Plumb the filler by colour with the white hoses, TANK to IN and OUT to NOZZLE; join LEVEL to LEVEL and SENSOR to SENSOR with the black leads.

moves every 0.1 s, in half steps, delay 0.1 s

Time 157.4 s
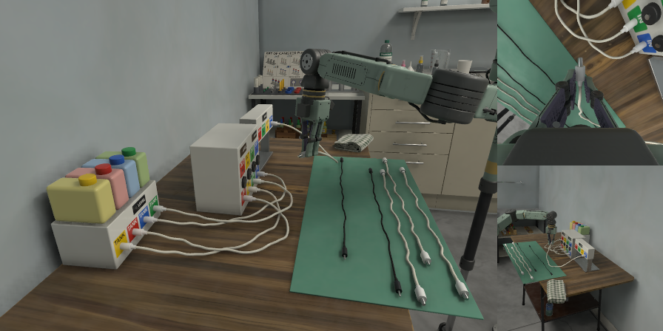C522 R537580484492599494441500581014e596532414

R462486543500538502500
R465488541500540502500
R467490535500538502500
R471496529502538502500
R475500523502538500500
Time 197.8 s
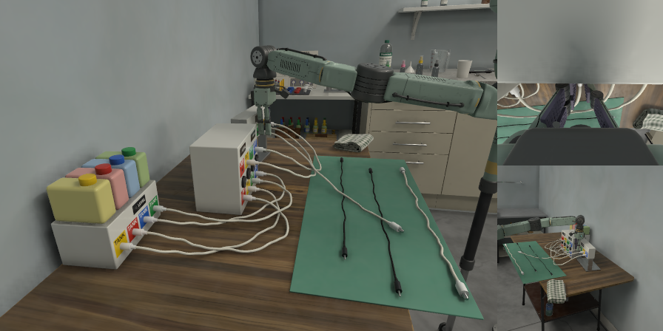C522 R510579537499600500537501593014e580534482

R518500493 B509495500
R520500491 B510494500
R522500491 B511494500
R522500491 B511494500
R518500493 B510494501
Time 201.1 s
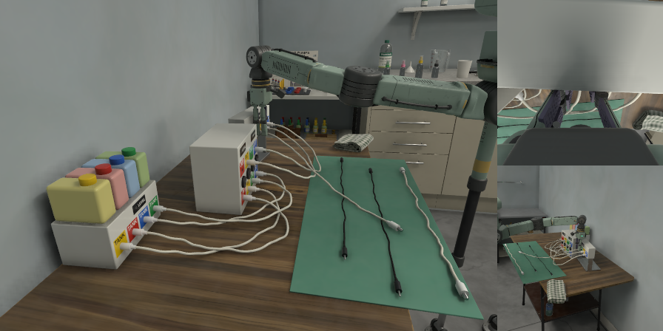C522 R507579537501600499537501593026e570536476

R518464497500498498500
R528450493500490500500
R526462493500478502500
R520484491498466500500
R516498493498462500500
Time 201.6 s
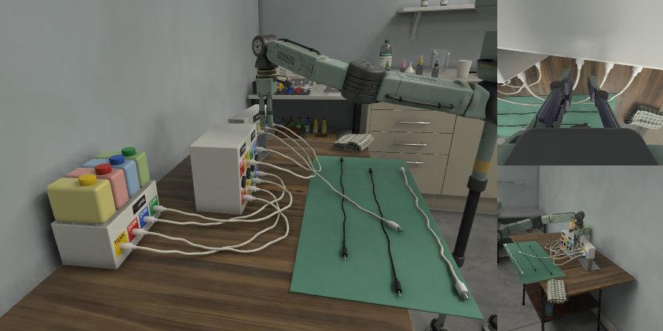C522 R512571536500600499526501597026e570532472

R516500493498462502500e501496478
R518500489498464502500e501494476
R519500483498462500500e503496470
R521502477500462500500e503490462
R525502469498462502500e508478452
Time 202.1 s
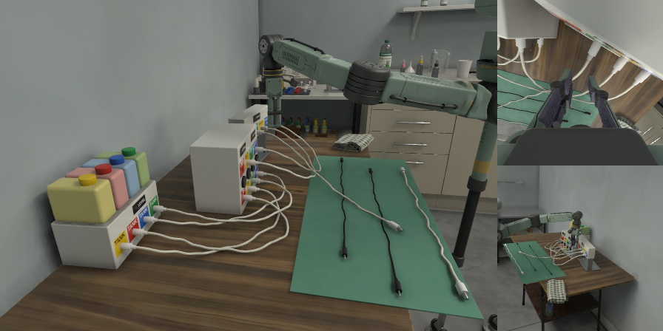C522 R517571533500600497490503599026e571532466

R531502461498464500500e510482444
R536504451498462500500
R540504441498462500500
R542504433498462500500
R547506428498462500500e525498417
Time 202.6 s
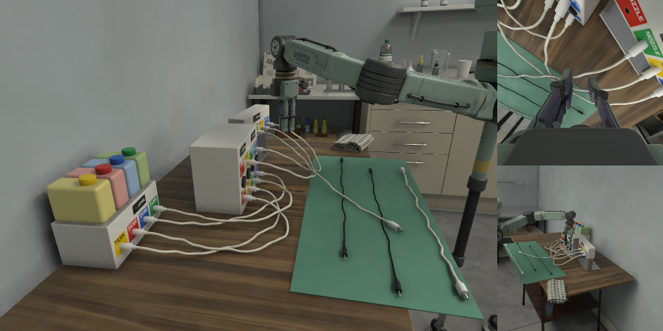C522 R526572520499600495456504590026e573529450

R547506428498462500500e531492419
R547506426498462500500
R547504426498462500500
R547506426498462500500
R547506426498462500500
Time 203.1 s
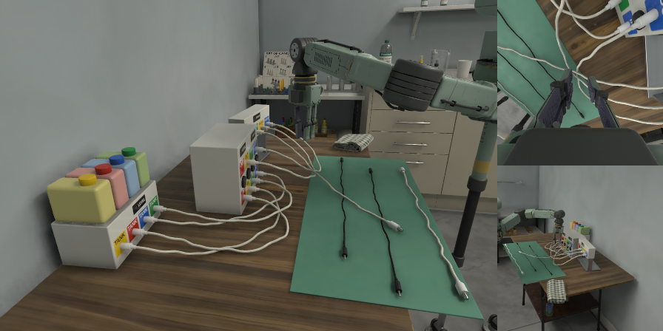C522 R539574500499600494428504569026e582528428

R547506424498462500500e548494432
R547506424498462500500e554492432
R547506426498462500500
R545506428498464500500
R547506426498462500500
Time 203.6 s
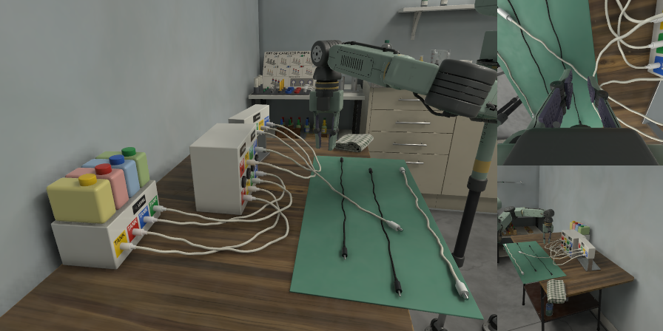C522 R552576480500600493408503539026e595527409

R549504426498462500500e568494444
R549504426498462500500e582464451
R545506426498462502500e585458459
R545506426498462500500e583478459
R547508426498462500500
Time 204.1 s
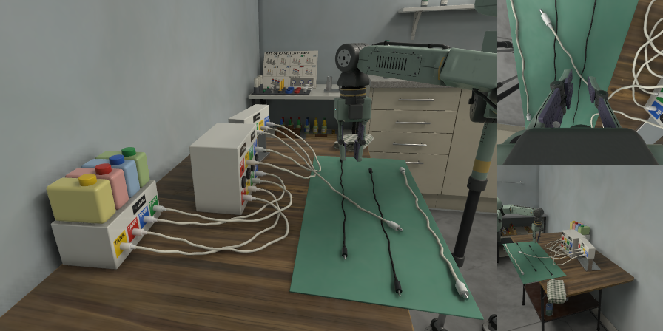C522 R564578460502600492400502505026e616523394

R547508428498462500500
R549512426498464500500
R549526422498464500500
R549542422496468502500e591516475
R544560430498474502500e585524481
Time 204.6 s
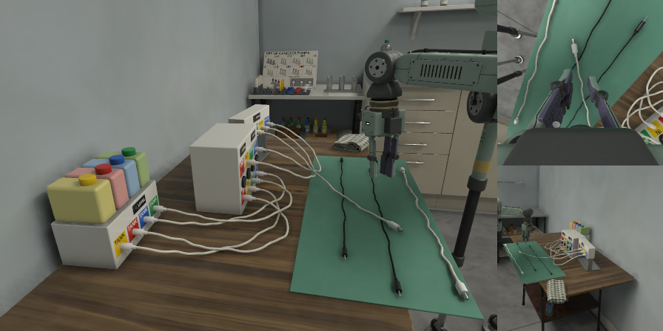C522 R578583439504600491405501470026e640524384

R540564439498480500500
R528552455498486500500
R517534471498492500500
R508516486
hold
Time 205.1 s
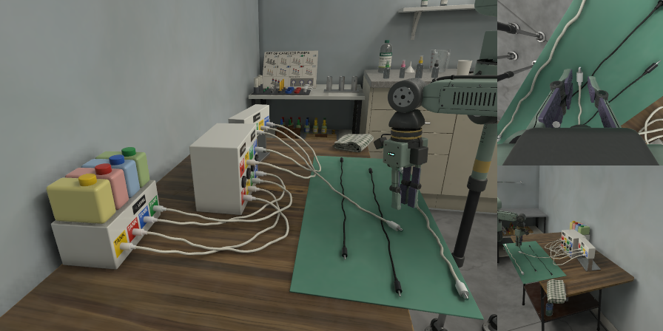C522 R586596427504599491410500457026e657531380

hold
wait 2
R498526506
R498552512
R500562514500502500500
R500554510
